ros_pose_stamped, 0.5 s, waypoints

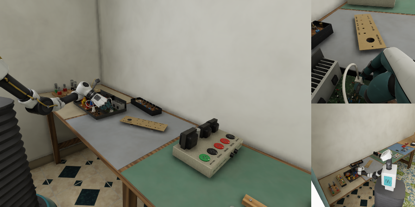R 586 -392 49, 51 -34 -79, -50 -87 5, 0, tips 17 37 124, 16 58 126, 7 45 63, -10 43 56, -22 42 51. Base. Camera -423 -971 522, 91 23 -35, 26 -96 5
pose: {position: {x: 0.5864, y: -0.3921, z: 0.0494}, orientation: {x: 0.915, y: -0.235, z: 0.308, w: 0.109}}
gripper: {position: 0.0000}
thumb: {thumb_x: 0.0169, thumb_y: 0.0372, thumb_z: 0.1237}
index: {index_x: 0.0160, index_y: 0.0579, index_z: 0.1264}
middle: {middle_x: 0.0068, middle_y: 0.0449, middle_z: 0.0630}
ring: {ring_x: -0.0098, ring_y: 0.0433, ring_z: 0.0561}
little: {little_x: -0.0221, little_y: 0.0420, little_z: 0.0513}
base: {forward: 0.0000, left: 0.0000, turn_left: 0.000}

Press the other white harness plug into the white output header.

pose: {position: {x: 0.5858, y: -0.3907, z: 0.0343}, orientation: {x: 0.917, y: -0.234, z: 0.307, w: 0.105}}
thumb: {thumb_x: 0.0200, thumb_y: 0.0746, thumb_z: 0.1036}
index: {index_x: 0.0248, index_y: 0.0158, index_z: 0.1002}
middle: {middle_x: 0.0067, middle_y: 0.0449, middle_z: 0.0628}
ring: {ring_x: -0.0098, ring_y: 0.0434, ring_z: 0.0558}
little: {little_x: -0.0214, little_y: 0.0413, little_z: 0.0511}
base: {forward: -0.0006, left: 0.0003, turn_left: 0.000}
